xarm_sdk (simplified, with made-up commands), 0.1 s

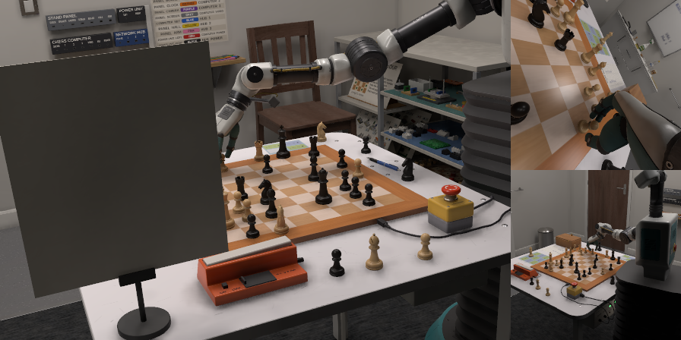R 623 -543 58, 8 -23 -97, 95 31 0, 27, tips 15 24 124, 23 66 126, 7 67 126, -10 40 66, -21 39 60. Base. Camera 1428 901 591, -50 -80 -33, -83 55 -7
arm.set_servo_cartesian([622.6, -543.1, 57.9, -180.0, 14.0, 108.3])
arm.set_gripper_position(243)
arm.move_thumb(15.3, 24.1, 124.4)
arm.move_index(23.5, 66.2, 125.9)
arm.move_middle(6.6, 66.8, 125.7)
arm.move_ring(-10.0, 40.1, 66.0)
arm.move_little(-21.4, 38.7, 59.7)
base.move(0.0, 0.0, 0.0)

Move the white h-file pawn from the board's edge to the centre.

arm.set_servo_cartesian([622.9, -543.1, 54.7, -180.0, 14.0, 108.3])
arm.set_gripper_position(165)
arm.move_thumb(15.3, 28.1, 124.4)
arm.move_index(23.5, 59.2, 125.9)
arm.move_middle(6.6, 60.8, 125.7)
arm.move_ring(-10.0, 40.2, 65.5)
arm.move_little(-21.0, 39.2, 59.4)
base.move(-0.1, -0.1, 0.0)
